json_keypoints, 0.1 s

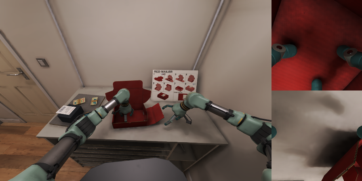R 502 -293 64, 21 34 -92, 8 93 36, 129, tips 0 -72 147, 62 36 147, -63 36 147. L 558 29 18, -1 0 -100, 52 86 -1, 67, tips 0 42 147, 37 -20 147, -35 -20 147. Base. Camera 108 -9 634, 79 -7 -61, -9 -100 0
{"right": {"points": [476.1, -333.9, 173.7, 495.5, -362.0, 36.7, 507.8, -224.0, 90.9], "thumb": [0.0, -72.4, 146.9], "index": [62.4, 36.1, 146.5], "middle": [-62.9, 36.3, 146.8]}, "left": {"points": [558.9, 29.4, 137.6, 580.6, 66.0, 17.3, 535.9, -8.4, 17.9], "thumb": [0.0, 41.9, 146.7], "index": [36.7, -20.2, 146.7], "middle": [-35.0, -20.2, 146.5]}, "base": [0.0, 0.0, 0.000]}

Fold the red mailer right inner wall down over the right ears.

{"right": {"points": [476.5, -304.8, 172.3, 501.2, -322.9, 40.2, 510.2, -205.4, 86.4], "thumb": [0.0, -61.9, 146.8], "index": [51.4, 30.1, 146.5], "middle": [-52.9, 30.3, 146.8]}, "left": {"points": [556.9, 29.5, 125.0, 579.5, 68.2, 5.2, 534.2, -8.1, 4.9], "thumb": [0.0, 43.5, 146.8], "index": [31.9, -23.1, 147.8], "middle": [-38.8, -22.2, 147.8]}}
